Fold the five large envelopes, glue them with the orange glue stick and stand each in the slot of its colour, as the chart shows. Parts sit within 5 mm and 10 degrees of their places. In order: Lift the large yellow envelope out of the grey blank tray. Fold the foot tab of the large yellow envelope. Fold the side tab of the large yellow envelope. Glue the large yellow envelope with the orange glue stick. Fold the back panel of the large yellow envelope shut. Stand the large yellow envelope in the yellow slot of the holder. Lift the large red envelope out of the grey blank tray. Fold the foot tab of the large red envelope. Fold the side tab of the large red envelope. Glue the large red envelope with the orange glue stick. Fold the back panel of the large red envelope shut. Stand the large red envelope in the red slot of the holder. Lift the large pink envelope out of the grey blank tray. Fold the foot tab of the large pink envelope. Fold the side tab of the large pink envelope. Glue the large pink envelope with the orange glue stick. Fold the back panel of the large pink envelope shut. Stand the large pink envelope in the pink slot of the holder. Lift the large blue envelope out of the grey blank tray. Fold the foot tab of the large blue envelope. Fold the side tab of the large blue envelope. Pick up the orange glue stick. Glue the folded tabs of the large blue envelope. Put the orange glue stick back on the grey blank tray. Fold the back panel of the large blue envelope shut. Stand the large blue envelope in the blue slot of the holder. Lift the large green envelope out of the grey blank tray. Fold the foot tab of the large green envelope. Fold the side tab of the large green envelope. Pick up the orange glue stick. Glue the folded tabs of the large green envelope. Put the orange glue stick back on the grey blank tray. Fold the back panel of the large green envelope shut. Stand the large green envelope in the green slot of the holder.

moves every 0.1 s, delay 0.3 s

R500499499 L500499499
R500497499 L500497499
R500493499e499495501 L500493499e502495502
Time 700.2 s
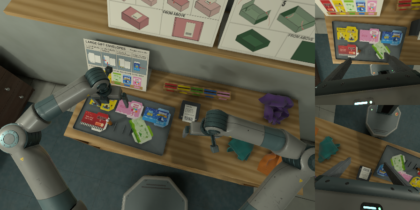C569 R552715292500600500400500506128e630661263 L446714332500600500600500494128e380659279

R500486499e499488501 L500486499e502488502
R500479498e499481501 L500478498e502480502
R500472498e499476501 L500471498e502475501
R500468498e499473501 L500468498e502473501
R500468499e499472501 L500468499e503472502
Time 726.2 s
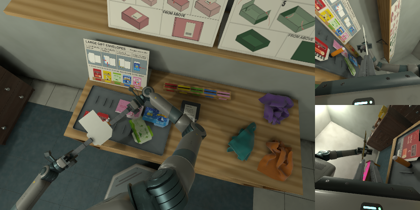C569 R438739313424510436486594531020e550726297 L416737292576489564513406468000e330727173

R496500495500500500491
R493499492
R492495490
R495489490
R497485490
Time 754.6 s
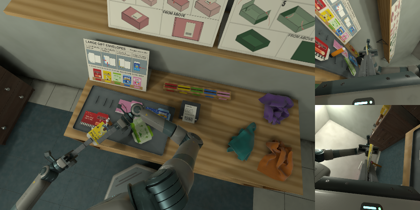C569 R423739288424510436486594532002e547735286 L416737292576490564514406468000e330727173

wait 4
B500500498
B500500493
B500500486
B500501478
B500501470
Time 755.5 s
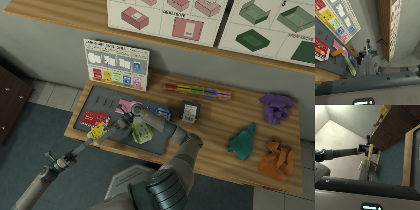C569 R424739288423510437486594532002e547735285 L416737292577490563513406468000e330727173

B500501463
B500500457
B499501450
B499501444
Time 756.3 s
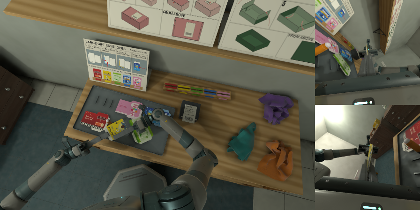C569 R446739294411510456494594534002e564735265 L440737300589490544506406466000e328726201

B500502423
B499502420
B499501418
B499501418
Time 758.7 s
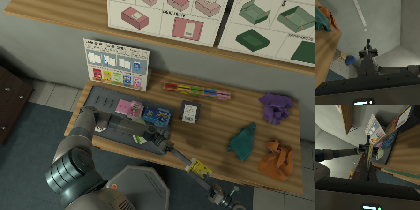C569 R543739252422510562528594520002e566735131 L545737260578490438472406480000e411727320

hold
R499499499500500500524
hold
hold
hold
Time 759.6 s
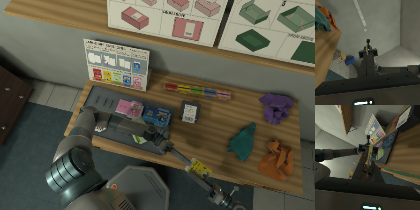C569 R542739253422510562528594520026e566735131 L545737261578489438472406480000e411727320

R557490452500500500504
R555487451
R550483450500500500510 L499497508507500497500
R541476448 L498491526520499492500
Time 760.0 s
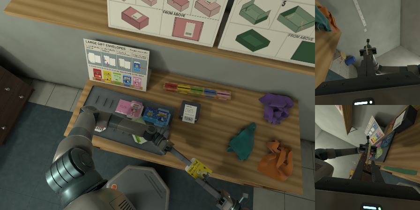C569 R554738244422511562528594520026e570730125 L545737261578489438472406480000e411727320

R530475454 L497486544533499487500
R517481470500500500500 L497482554541499484500
L496482557544500483500
L497484558545502482500
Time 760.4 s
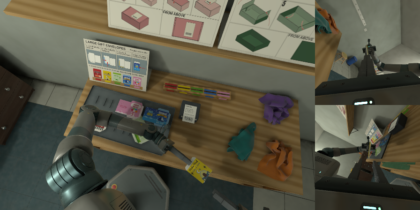C569 R571733227422511562528594519040e575721116 L545736263578492438469409474000e411725322

L497485557545504483500e497460529
L497487556545506483500
L497489554545508484500
L498490553545510485500
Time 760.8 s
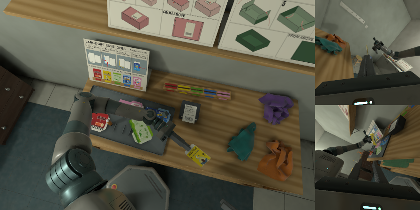C569 R576729220422511562528594519040e577717110 L544731281578507438455438436000e409710334

L498492552545512486500
L498494551544514487500
L498496551544516488500
L499497549543518488500
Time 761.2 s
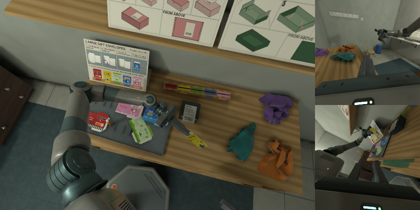C569 R576729220422511562528594519040e577717110 L543727299576524440441486420000e408698342

L499499548542520489500
L499500547541522490500
R499499499 L499502546541524492500
L500503545540526493500
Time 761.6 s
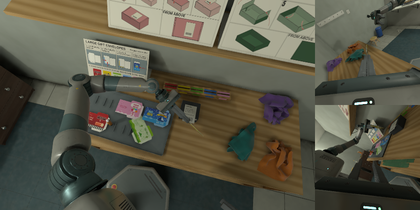C569 R576729220422511562528594519040e577717110 L543726316570543444430533437000e411690347

L500505544539528494500
L500507543538530496500
L499508541537531497500
L499509540536533499500
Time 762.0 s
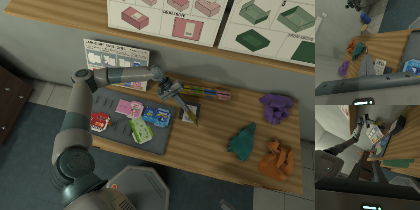C569 R576729220422511562528594519040e577717110 L543727331562561450423561480000e418686350

L500510539534534500500
L500512538532536502500
L501513537530537504500
L500515536529539506500
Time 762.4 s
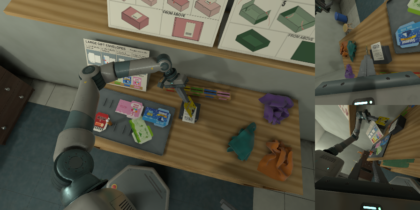C569 R576729220422511562528594519040e577717110 L543730345549578460428562533000e427682353

L500516536527540507500
L500517534525541509500
L501518533523541511500
L502519533521540512500
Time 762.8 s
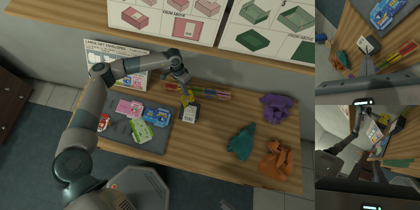C569 R576729220422511562528594519040e577717110 L544734358532591473451540577000e440679354

L502519534518536512500
L503518536514529510500
L504518538510520507500
L505517541506511504500
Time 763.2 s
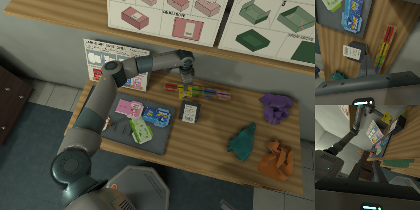C569 R576729220422511562528594519040e577717110 L544741369512599488489513599000e454675354

L504515536
L502509523
hold
L499500503
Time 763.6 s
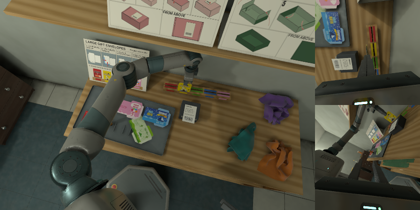C569 R576729220422511562528594519040e577717110 L546747382500600499516501599000e466674351

hold
hold
hold
L501501500500500501500
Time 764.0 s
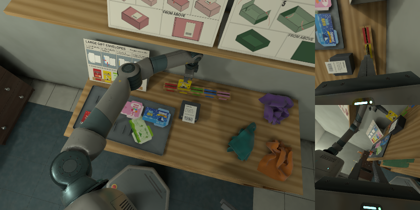C569 R576729220422511562528594519040e577717110 L547749388500600500517500599000e470674350

L503501501501500503500
L504502502501500504500
L505502502501499505500
L504502502501499505500
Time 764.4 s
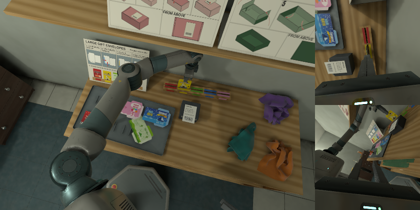C569 R576729220422511562528594519040e577717110 L547750388499600500517500599000e470674350

L504502501501500505500
L503502502502500505500
L502502501
L501504500
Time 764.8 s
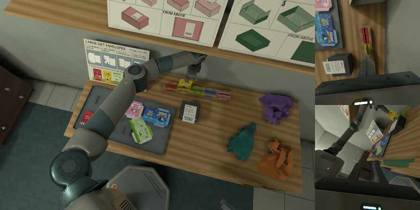C569 R576729220422511562528594519040e577717110 L549751389494600501516500599000e477673347

L499505500
L498507500
L498507500
L500506499
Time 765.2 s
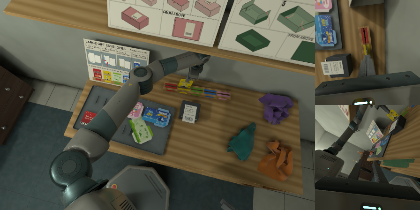C569 R576729220422511562528594519040e577717110 L550752389490599502516500599000e483673345

L503503499
L505501499
L502501499500500498500
L499501500500500497500
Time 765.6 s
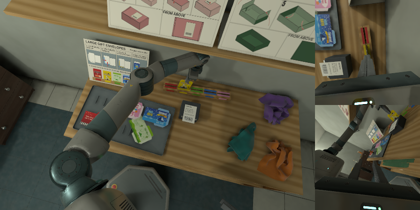C569 R576729220422511562528594519040e577717110 L550754389490599502516500599000e484674344

L495502501500500495500
L494503501499500494500
L493503501499500494500
L493503501499500494500
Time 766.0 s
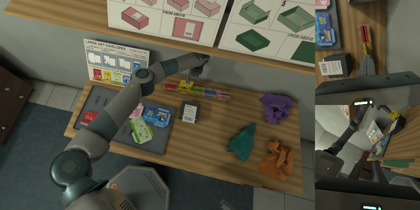C569 R576729220422511562528594519040e577717110 L551755389492600501516500599000e485674344

L494502501499500495500
L496502502499500497500
L498503504498500499500
L499504504498500500500
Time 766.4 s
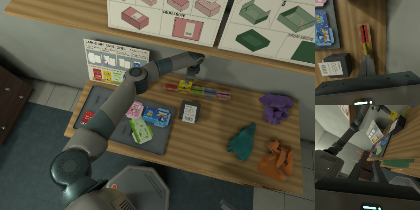C569 R576729220422511562528594519040e577717110 L549756389498600500516500599000e478676346

L499504504498500500500
L499505502
L498506501
L498507500
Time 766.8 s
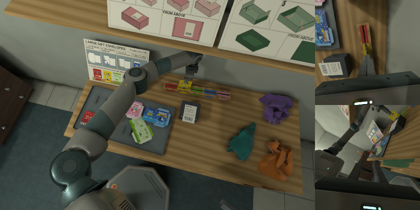C569 R576729220422511562528594519040e577717110 L549757390500600497516503599000e478676346

L499506500
L499499499500500500500
L499499500
hold
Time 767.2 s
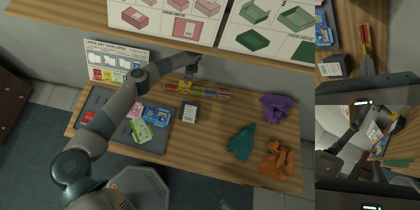C569 R576729220422511562528594519040e577717110 L549759391500600496516504599000e479677345

hold
hold
hold
L499499500502500499524
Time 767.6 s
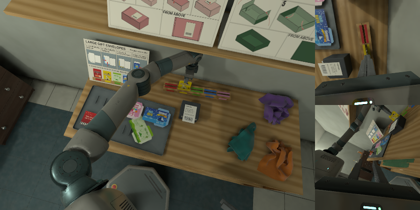C569 R576729220422511562528594519040e577717110 L549759391499600495516505599000e480677345

hold
hold
L499499500501500500500
hold
L499488499500499500500
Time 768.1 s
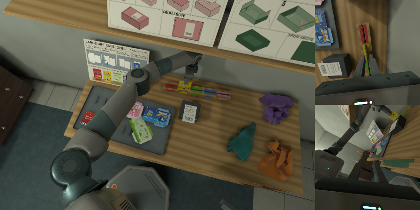C569 R576729220422511562528594519040e577717110 L549759391500600496516504599024e479677345

L498474497499497500500
L498469492496488500500
L497472485493478500500
L497480478490468500500
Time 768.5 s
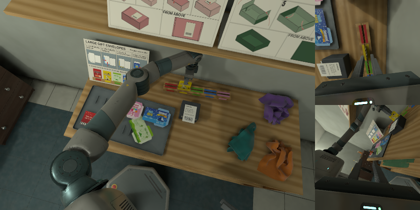C569 R576729220422511562528594519040e577717110 L549758391500600497516503599024e479677346

L496486474487461500500
L495489472485457501500
L495489471484455502500
L495488471483455503500
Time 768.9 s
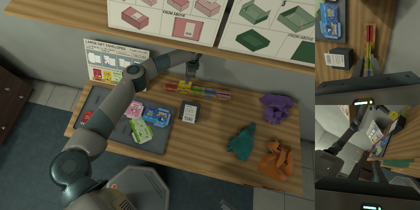C569 R576729220422511562528594519040e577717110 L548750387501600491496509599024e476674348

L494488470482456505500
L493488470480457506500
L493488469479457507500
L492487469477458509500
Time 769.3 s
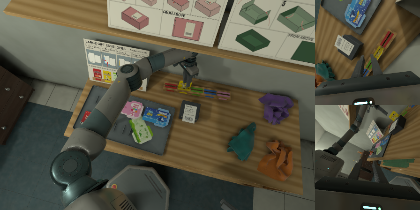C569 R576729220422511562528594519040e577717110 L547746378508597476449524583024e469676350

L491486468476459510500
L490485468474461511500
L489485468473462512500
L488484468472463513500
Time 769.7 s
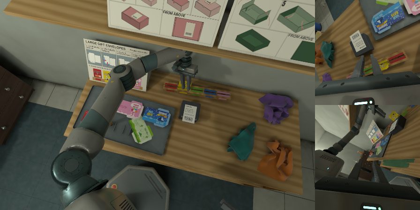C569 R576729220422511562528594519040e577717110 L546743368517591461416534542024e460679351

L487483468471465514500
L486482468469467516500
L485481468468468516500
L484481467466470517500
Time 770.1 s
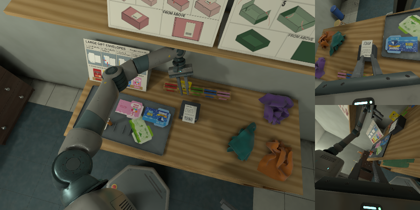C569 R576729220422511562528594519040e577717110 L543738358527579445404527492024e451683352

L482480467465472517500
L481479467463474518500
L480478467462477519500
L479477467461479519500
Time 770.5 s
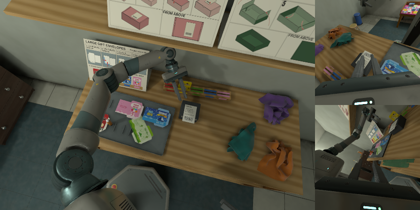C569 R576729220422511562528594519040e577717110 L538733348537563432412500452024e439687351

L477477467460481519500
L476476467459484519500
L474475467458486518500
L473474468457489518500
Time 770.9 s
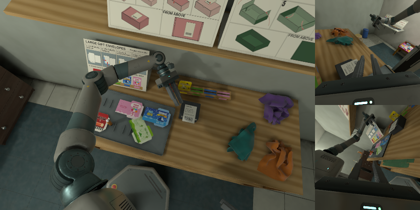C569 R576729220422511562528594519040e577717110 L532726337547541422433459438024e425691350

L471474468456492517500
L469474469455494516500e462507484
L469474470455496515500e463506484
L476479478466498511500e472504487
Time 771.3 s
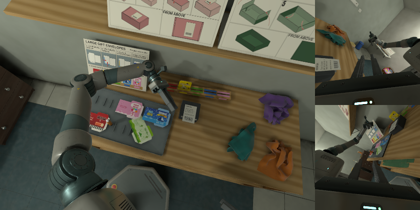C569 R576729220422511562528594519040e577717110 L524718326555514418455422456024e411692346

L485487487480499507500
L494494494
hold
hold
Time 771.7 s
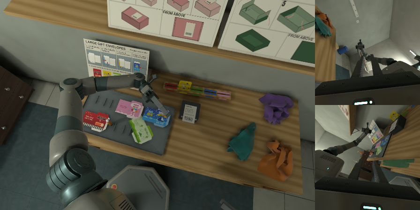C569 R576729220422511562528594519040e577717110 L515710317560485422473404497024e398693341

hold
B500500501
B500500506
B500500515
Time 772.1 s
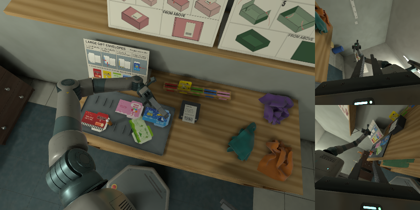C569 R576729220422511562528594519040e577717110 L513709316561481423475403504024e396693341

B500500524
B500500532
B500500539
B500500547
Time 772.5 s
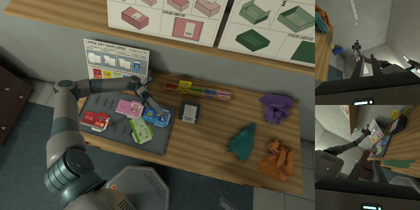C569 R575729223420511560528594520040e578717113 L510709317563481425475403503024e393693339

B500500554
B500500560
B500500566
B500499571
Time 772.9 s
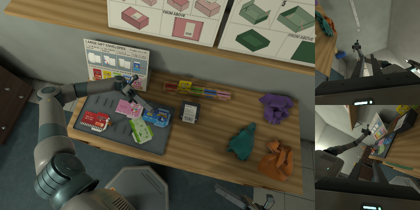C569 R570729238413511549525594523040e587717127 L493709323572481434475403500024e377693331

B500499575
B500500578
B500500580
L499499499500500499500 B500500581
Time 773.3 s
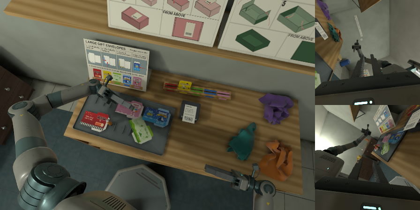C569 R559729260405511530519594528040e598717154 L466709327585481450475403495024e352693311

B500500581
B501500581
B500499580
B500500577
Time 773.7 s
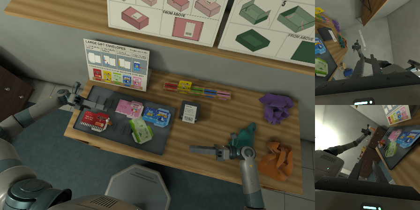C569 R540729282401511506512594532040e604717188 L434709324594481472477403489024e327693282

B500500573
B500500569
B500500565
B500500559
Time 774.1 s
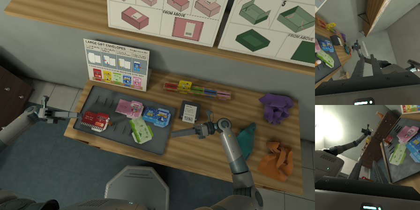C569 R517729299402511482504594534040e601717223 L404709315598481495480403484024e310693247

B500499552
B500500545
B500500537
B500500529
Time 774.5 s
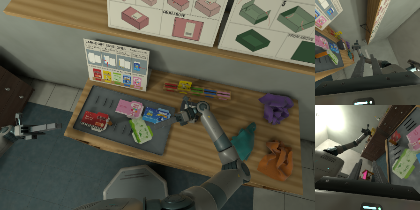C569 R496729308407511464498594534040e592717251 L382709302597481514484403480024e302693216

B500500521
B500500513
hold
hold
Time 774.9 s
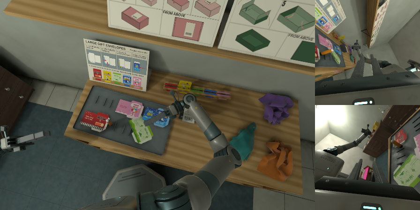C569 R484729311412511454494594534040e585717266 L371709293595481524486403479024e301693198

R481506505505499495510 B500500500
R461512511511499489520
R445516516515498485500
R441518518517498483511
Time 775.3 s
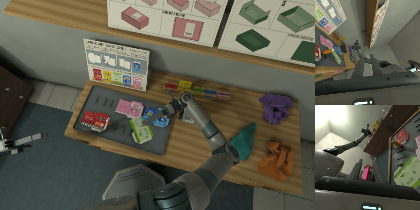C569 R482729311412511453494594534041e583717269 L370709291595481526486403478024e301693194

R440520518517497483500
R441521517518497482511
R441522516518497482500
R442522516518496482511
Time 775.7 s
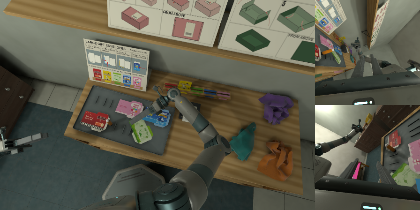C569 R465734316417532454507588548071e575718279 L370709292595481526486403478024e301693194

R442523515518496482500
R443523515518496481511
R443524513518495480500e433494537
R444525512518494480507
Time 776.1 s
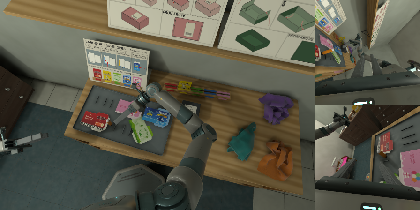C569 R445742322428556459521574564093e560718293 L370709291595481526486403478024e301693194

R444526511518494480500
R445527511518494479500
R446527510518493479500
R447527509518492478500
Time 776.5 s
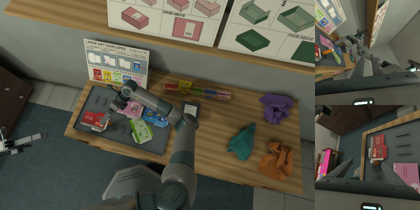C569 R426751326446578468530554579111e539716306 L370709291595481526486403478024e301693194

R448528507517492478500
R449529506517492477503
R449530505517492477500
R452528504516492478500
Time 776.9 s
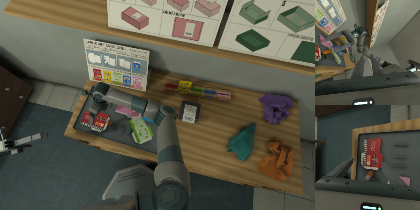C569 R408760329469593481533530590111e513710314 L369709291595480526486403478024e301693194

R466519502512494484500
hold
hold
hold
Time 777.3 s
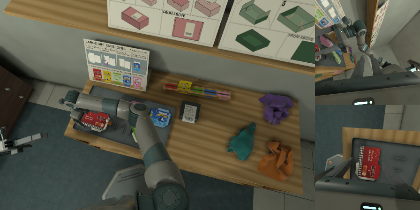C569 R391770331495600496529505596114e481703314 L369709291595480526486403478024e301693194

R501499500
hold
hold
hold
